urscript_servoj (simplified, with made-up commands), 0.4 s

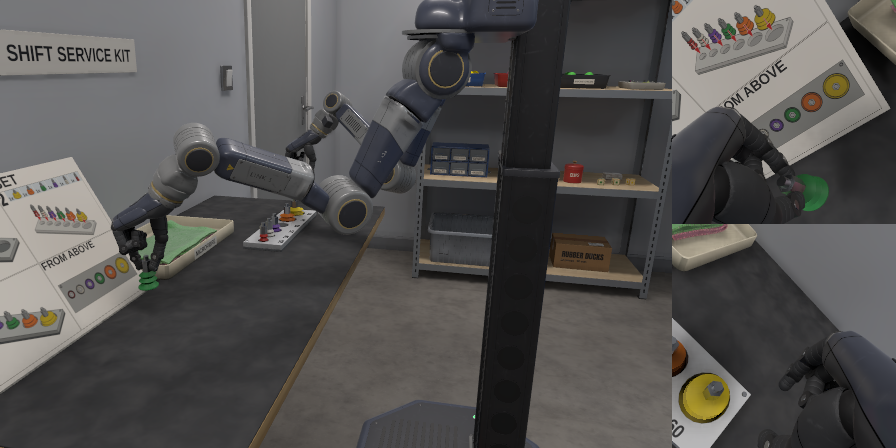R joints -11 26 42 102 9 -94 -43, 494 -298 123, 0 0 -100, 98 21 0, 24, tips 15 19 124, 16 74 125, 6 43 74, -10 40 66, -22 39 60. L joints 22 38 19 75 10 -80 -36, 556 448 107, 1 0 -100, -100 -6 -1, 3, tips 15 -32 124, 16 -57 125, 6 -44 65, -9 -41 58, -21 -40 52. Torso joints 620. Base. Camera 34 1250 448, 21 -94 -28, -98 -22 1
right: servoj([-0.1842, 0.4485, 0.7358, 1.7818, 0.1491, -1.6410, -0.7432])
right: rq_move(190)
right: set_thumb([0.015, 0.019, 0.124])
right: set_index([0.016, 0.074, 0.125])
right: set_middle([0.006, 0.043, 0.074])
right: set_ring([-0.010, 0.040, 0.066])
right: set_little([-0.022, 0.039, 0.060])
left: servoj([0.3920, 0.6547, 0.3311, 1.3116, 0.1817, -1.4033, -0.6328])
left: rq_move(246)
left: set_thumb([0.015, -0.032, 0.124])
left: set_index([0.016, -0.057, 0.125])
left: set_middle([0.006, -0.044, 0.065])
left: set_ring([-0.009, -0.041, 0.058])
left: set_little([-0.021, -0.040, 0.052])
set_torso([0.620])
set_base([0.000, 0.000, 0.0000])

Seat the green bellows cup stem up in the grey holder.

right: servoj([-0.1850, 0.4476, 0.7357, 1.7828, 0.1490, -1.6406, -0.7423])
right: rq_move(189)
right: set_thumb([0.015, 0.020, 0.124])
right: set_middle([0.007, 0.043, 0.074])
right: set_little([-0.021, 0.039, 0.060])
left: servoj([0.2458, 0.5506, 0.2810, 1.5429, 0.1798, -1.5127, -0.5113])
left: rq_move(255)
left: set_thumb([0.017, -0.045, 0.120])
left: set_index([0.018, -0.045, 0.120])
left: set_middle([0.006, -0.045, 0.063])
left: set_ring([-0.010, -0.042, 0.057])
left: set_little([-0.021, -0.041, 0.051])
set_base([0.000, 0.000, -0.0001])
